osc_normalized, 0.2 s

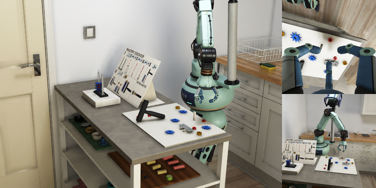R 250 377 979, 0 -1 -100, 28 96 -1, 48, tips 0 -32 132, 28 16 133, -27 16 132. Base. Camera 1498 1942 1717, -46 -82 -33, -88 48 1

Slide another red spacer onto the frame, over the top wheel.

[-0.010, 0.018, -0.224, 0.000, 0.000, 0.000, 0.33, 0.000, 0.000, 0.000, 0.000, 0.000, 0.000, 0.000, 0.000, 0.000, 0.000, 0.000, 0.000]
